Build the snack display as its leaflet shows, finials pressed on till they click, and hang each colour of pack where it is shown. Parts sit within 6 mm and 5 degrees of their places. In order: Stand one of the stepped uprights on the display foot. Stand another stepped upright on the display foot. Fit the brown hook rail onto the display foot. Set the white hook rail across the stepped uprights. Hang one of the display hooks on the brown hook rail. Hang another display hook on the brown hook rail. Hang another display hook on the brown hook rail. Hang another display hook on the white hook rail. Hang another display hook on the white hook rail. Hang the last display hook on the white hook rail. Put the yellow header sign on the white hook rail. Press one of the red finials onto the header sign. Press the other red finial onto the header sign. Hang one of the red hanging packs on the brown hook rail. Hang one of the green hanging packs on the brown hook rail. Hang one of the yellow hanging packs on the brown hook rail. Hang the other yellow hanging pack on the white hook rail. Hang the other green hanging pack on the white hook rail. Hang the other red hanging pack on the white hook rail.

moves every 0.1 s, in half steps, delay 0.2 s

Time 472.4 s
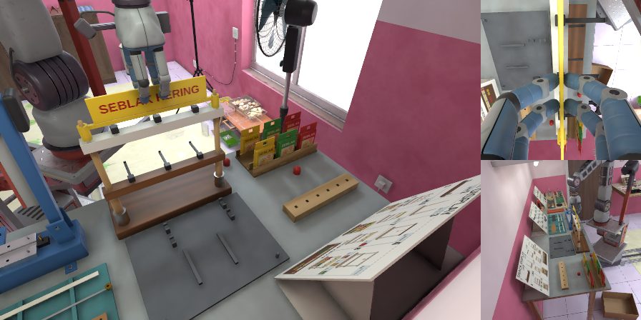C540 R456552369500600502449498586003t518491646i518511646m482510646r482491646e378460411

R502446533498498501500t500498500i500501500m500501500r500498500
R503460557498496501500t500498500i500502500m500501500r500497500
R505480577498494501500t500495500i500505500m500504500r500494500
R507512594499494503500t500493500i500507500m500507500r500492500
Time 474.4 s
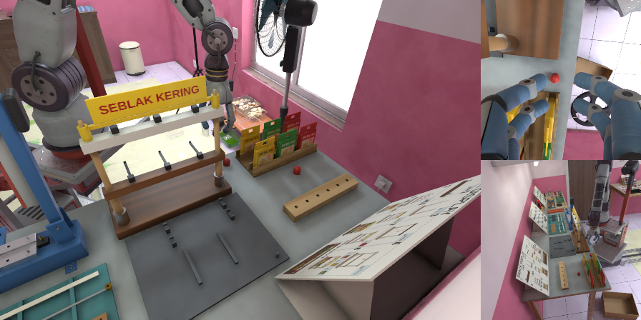C540 R483607415495600497438499578031t518477646i518524646m482523646r482476646e429473414

R505570493497494499500
R502558495
R498544496500496500500
R498526496500498500500
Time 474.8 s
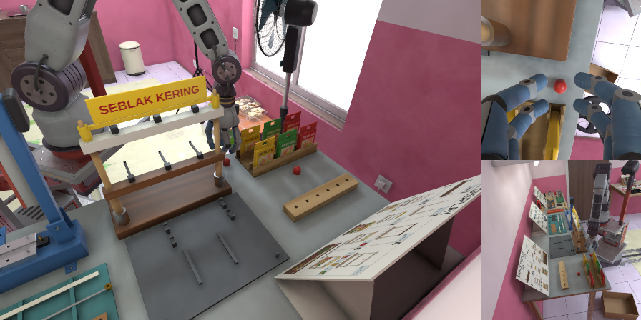C540 R486623414494600495435500576031t518477646i518524646m482523646r482476646e441481415

hold
hold
hold
R500508500
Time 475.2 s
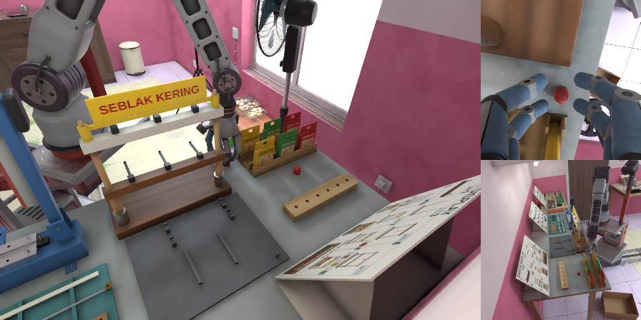C540 R485628413494600495434500575031t518477646i518524646m482523646r482476646e443483414

R500518500
R500526500
R500528500
R500526500
R500522500
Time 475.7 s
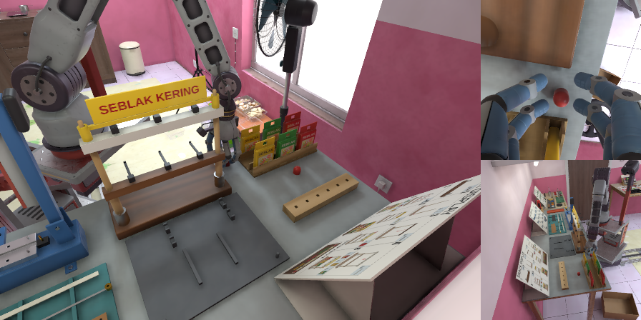C540 R485632413494600495434500575031t518477646i518524646m482523646r482476646e446486415

R500512500
hold
hold
Rt500501500i500499500m500499500
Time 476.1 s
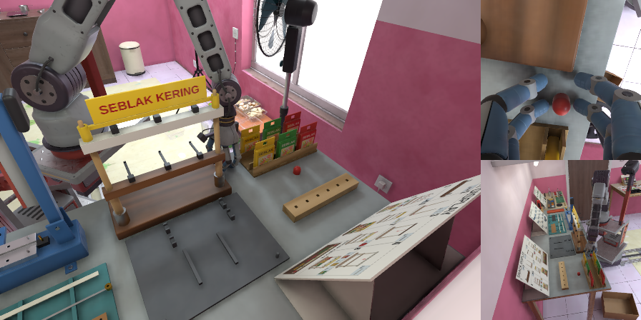C540 R485635413494600495434500575031t518477646i518524646m482523646r482476646e449488415

Rt500504500i500496500m500495500r500504500
hold
Rt500504500i500496500m500495500
Rt500504500i500496500m500495500r500504500
Rt500504500i500496500m500495500
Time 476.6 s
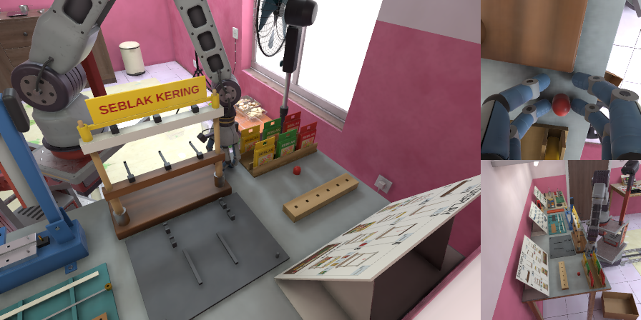C540 R485635413494600495434500575023t518481646i518520646m482519646r482480646e449488415

Rt500504500i500496500m500501500r500499500
Rt500504500i500496500m500501499r500499500
Rt500504500i500496500
Rt500504500i500496500
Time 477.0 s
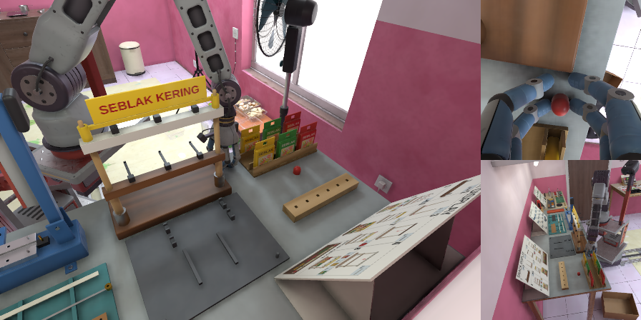C540 R485635413494600495434500575013t518486646i518516646m482518647r482479646e449488415

Rt500504500i500496500m500501500
Rt500504500i500496500
Rt500504500i500496500
Rt500504500i500496500
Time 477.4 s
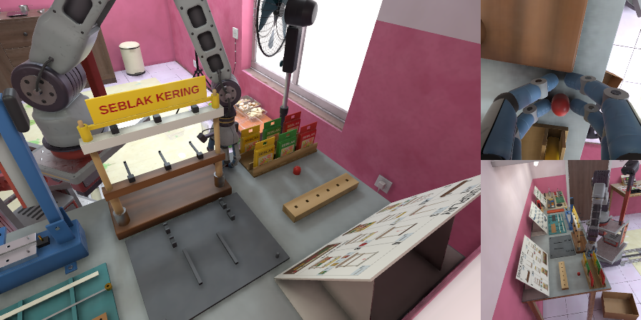C540 R485635413494600495434500575004t518491646i518511646m482519646r482479646e449488415

Rt500504500i500495500
Ri500495500
Rt500503499i500495498m500495499r500506499
Rt500502499i500498499m500500501r500501500
Ri500497499m500497500r500504500
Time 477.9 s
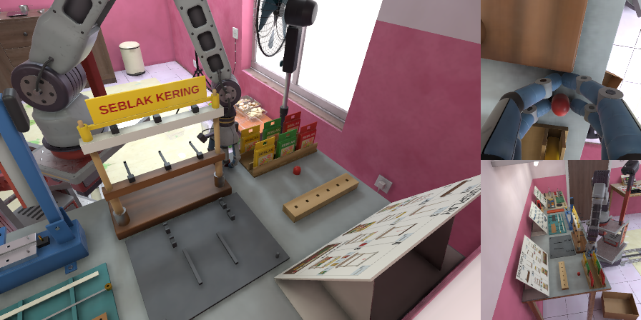C540 R485635413494600495434500575000t518494647i518508647m482519646r482479646e449488415

Rt500504499i500494498m500497499r500503499
Rt500504498i500493497m500496498r500504498
Ri500493497
Rr500504499
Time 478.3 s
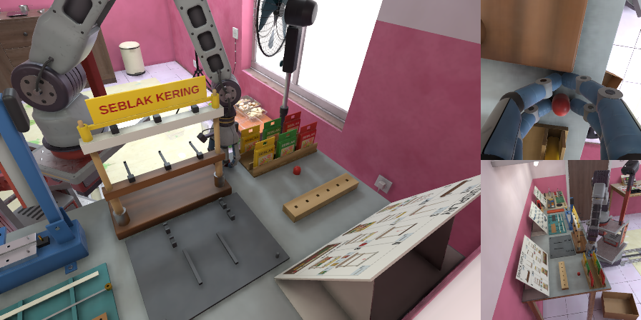C540 R485635413494600495434500575000t518495647i518507647m482518646r482481646e449488415

hold
hold
hold
R497484499t500503498
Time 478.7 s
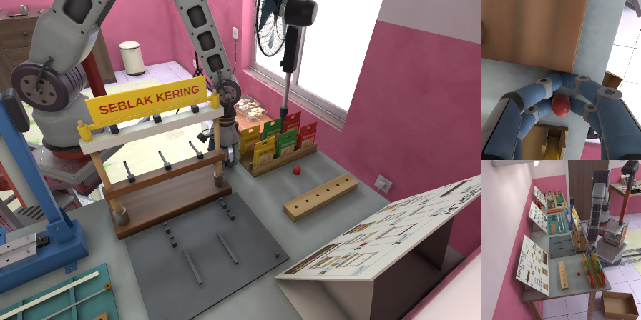C540 R485635413494600495434500575000t518495646i518507647m482518646r482482646e449488415

R496464500i500494497
R487440500
R476424502500502500500t500503499i500495498
R460404501
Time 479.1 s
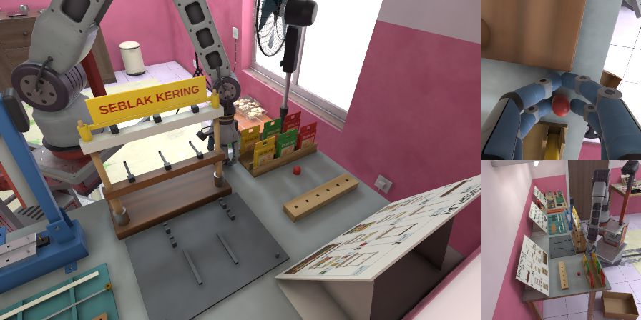C540 R485631413494600495434500575000t518494646i518507646m482518646r482482646e443483414

R446392502500504500500
R437386502500506500500
R432386500500508500500
R429386499499508503500
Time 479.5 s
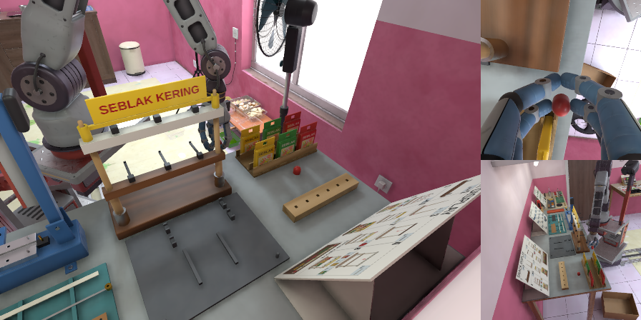C540 R476611413495600495436501577000t518494646i518507647m482518646r482482646e422470414

R426386497499510503500
R427392487499510503500t500503498i500496498
R428398471501510502500
R429406452501508502500
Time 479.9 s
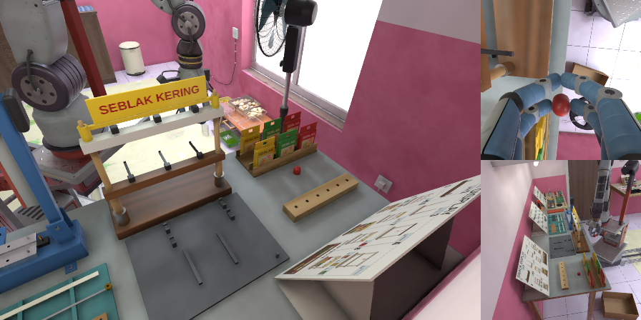C540 R461588413494600495441501580000t518494646i518507647m482518646r482482646e392461412

R427410437501508502500t500502499
R426416426499508503500
R427418419498508501500
R428418416498508501500
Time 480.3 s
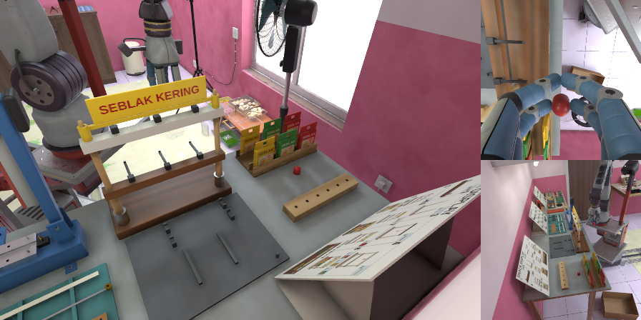C540 R447569403494600496445500584000t518494646i518507646m482518646r482482646e366461413

R427418414499510503500
R429420415499510503500
R430422413499510503500
R437436409499510503500
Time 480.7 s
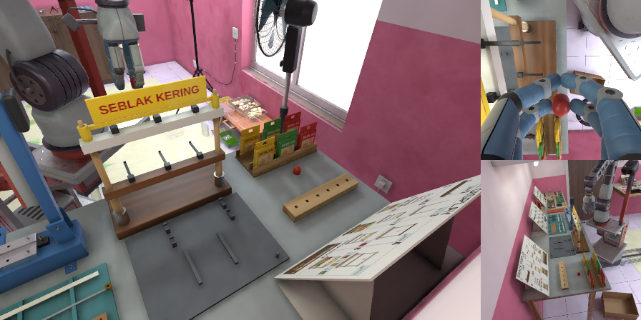C540 R432553387494600497450500587000t518494646i518507646m482518646r482482646e350464423

R449454400497514504500
R471484395496516502500
R490510397498516501500
R507536408499512503500
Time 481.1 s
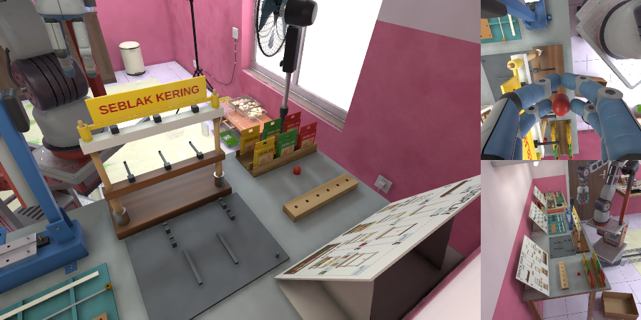C540 R420541369494600497457500590000t518494646i518507646m482518646r482482646e356464432

R515550426499510503500
R517550452
R514542475
R508526489
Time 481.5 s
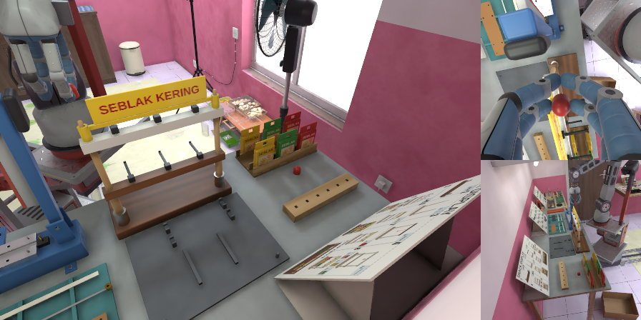C540 R421549352492600498465499594000t518494646i518507646m482518646r482482646e368461422

hold
hold
Ri500497498
hold
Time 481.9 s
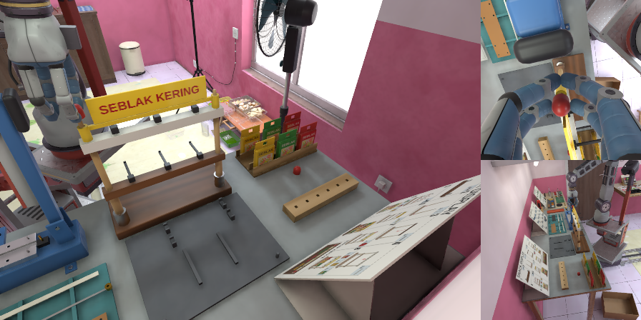C540 R422553350492600497465500594000t518494646i518507646m482518646r482482646e370461420

Rt500502499
hold
hold
hold
hold
hold
hold
hold
Ri500496499
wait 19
R500504500
R500508500
R500512500
R500512500
R500512500
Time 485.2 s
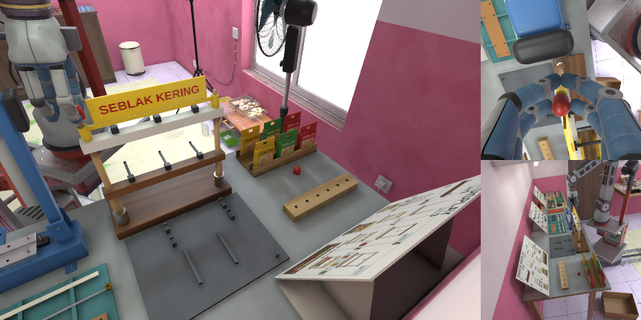C540 R423554350492600497465500594000t518494646i518507646m482518646r482482646e370460420

R500510500
R500506500
hold
hold
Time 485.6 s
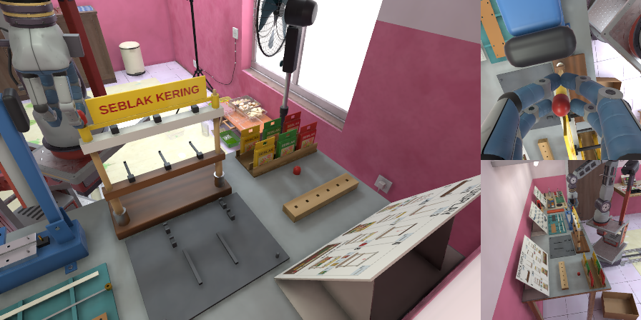C540 R423556350492600497465500594000t518494646i518507646m482518646r482482646e371460419

hold
R500504500
R500508500
R500508500
R500508500
R500508500
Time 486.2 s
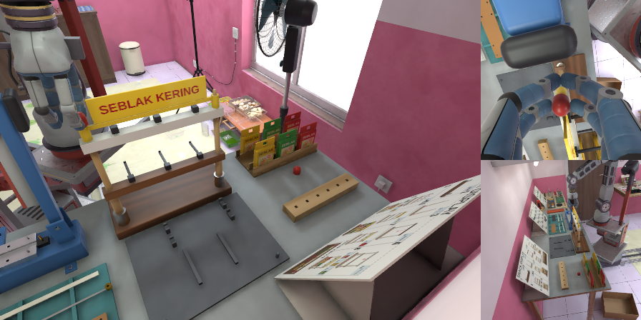C540 R423557350492600497465500594000t518494646i518507646m482518646r482482646e371460419

R500508500
hold
Rr500503499
hold
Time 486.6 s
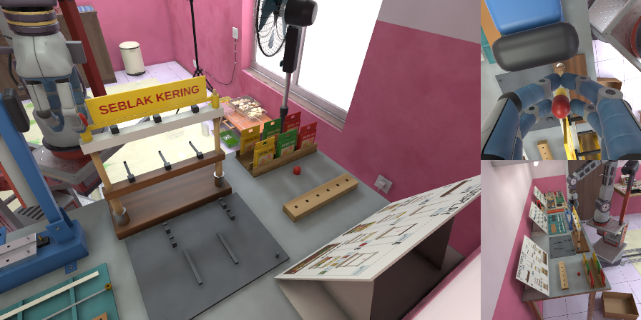C540 R423559350492600497465500594000t518494646i518507646m482518645r482482646e371460419

hold
R500502500
R500504500
hold
hold
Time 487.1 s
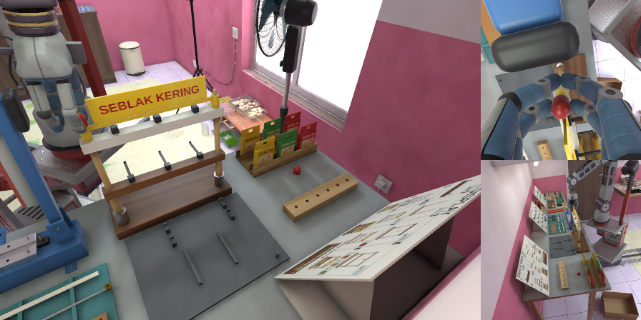C540 R423559350492600497465500594000t518494646i518507646m482518645r482482646e371460419

hold
R500500500
R500498500
hold
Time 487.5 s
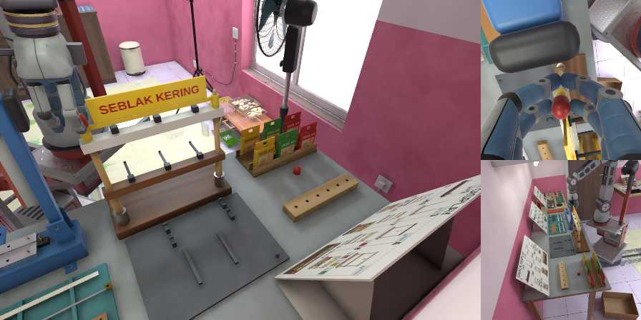C540 R423559350492600497465500594000t518494646i518507646m482518645r482482646e371460419

R500498500
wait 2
R500494500
R500490500
R500488500
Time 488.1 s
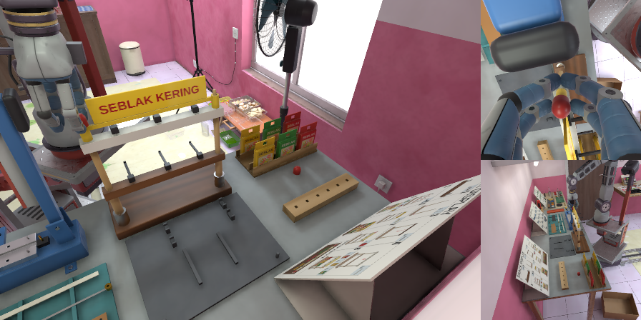C540 R422559350492600497465500594000t518494646i518507646m482518646r482482646e371460419

R500488500
hold
hold
hold
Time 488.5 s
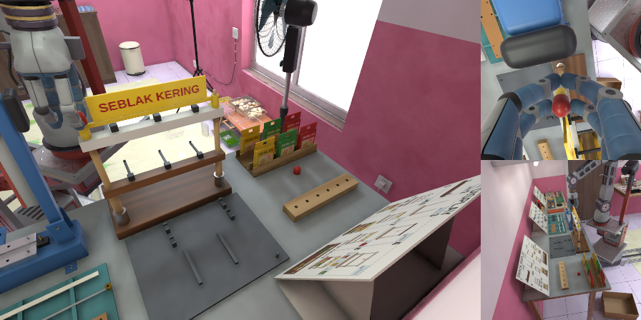C540 R422556350492600497465500594000t518494646i518507646m482518646r482482646e371460419

hold
R500504500
R500508500
R500510500
R500508500
R500506500
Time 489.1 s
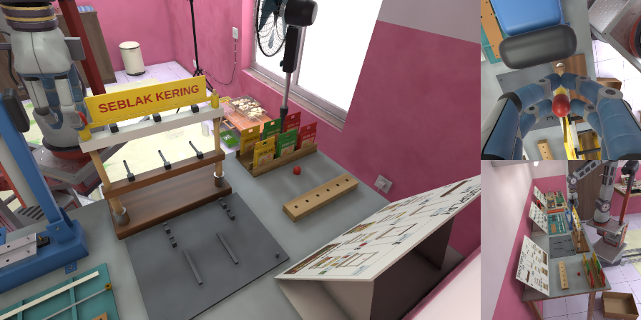C540 R422558350492600497465500594000t518494646i518507646m482518646r482482646e371460419

R500506500
hold
hold
hold
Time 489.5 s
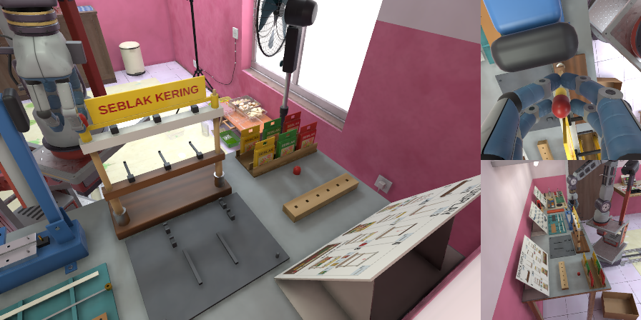C540 R422559350492600497465500594000t518494646i518507646m482518645r482482646e371460419

R500504500
R500506500
hold
hold
hold
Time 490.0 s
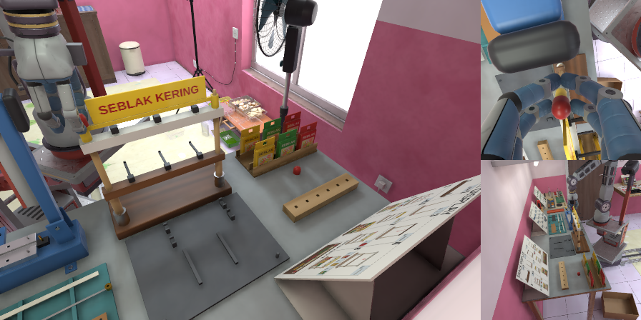C540 R423559350493600497465500594000t518494646i518507646m482518645r482482646e371460418

hold
R500500500t500501499i500497499
R500498500t500494500i500505500m500500501r500499500
R500498500t500485501i500514501m500504501r500496501
R500496500t500482501i500518501m500505501r500494501
R500488500m500505500
R500478500498498501500t500495500m500503500
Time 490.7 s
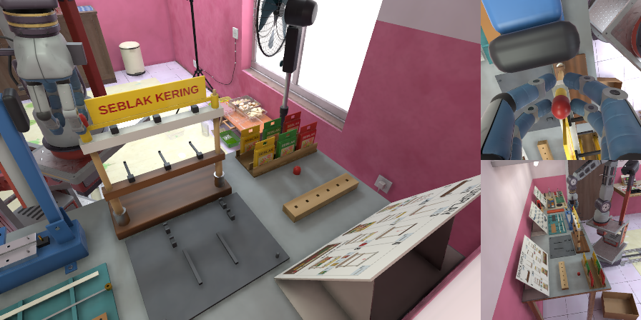C540 R423559350492600497465500594021t518481647i518517647m482520646r482479646e371460419

R500472500497494504500r500499500
R502470499495490507500
R504472498495486512500i500500499
R504474498494484514500
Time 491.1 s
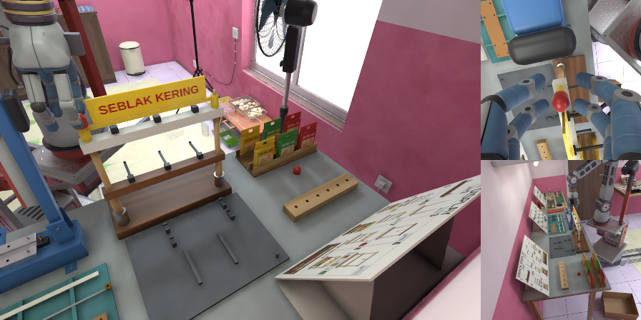C540 R423554350490599495462501592033t518475647i518525647m482523646r482477647e370461420

R504482498494482514500t500501500i500499500
R502488499492482515500i500499500
hold
hold
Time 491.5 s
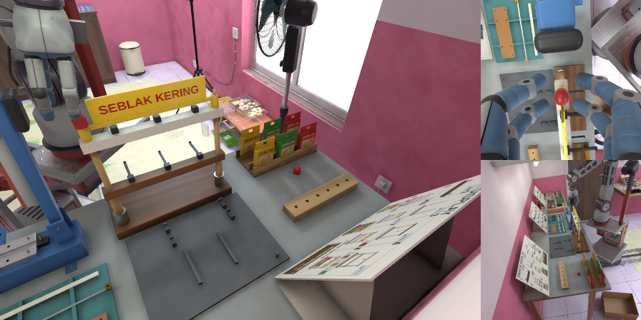C540 R423550350481598489451500587032t518476647i518524647m482523646r482477647e370460419

R499500498500500500500
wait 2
R501508502
R501518502
R500526500
